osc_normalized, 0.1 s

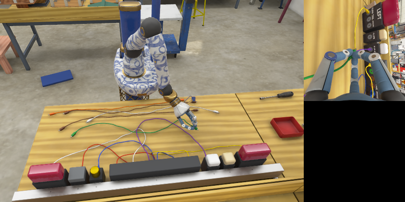R 535 292 88, 63 57 -53, 78 -45 45, 3, tips 0 -12 146, 2 1 141, -11 7 146. Base. Camera 1170 -39 962, -69 10 -72, 12 99 2

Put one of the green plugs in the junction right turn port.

[0.076, -0.076, 0.014, 0.001, -0.004, -0.107, 1.00, 0.000, 0.000, 0.000, 0.000, 0.000, 0.000, 0.000, 0.000, 0.000, 0.000, 0.000, 0.000]
